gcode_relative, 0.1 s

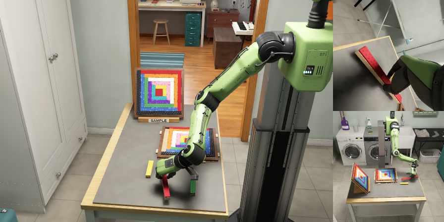R 255 -576 54, -50 -9 -86, 14 -99 2, 7, tips 15 31 124, 16 62 125, 7 44 69, -10 40 61. Base. Camera 1318 -509 946, -88 -5 -47, -6 100 0

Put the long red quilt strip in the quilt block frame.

G91 G1 X9.7 Y3.7 Z5.1 A0.8 B0.5 C3.6 S0.0
M100 (middle) 0.0 0.0 -1.0
M100 (ring) 0.0 0.5 -1.6
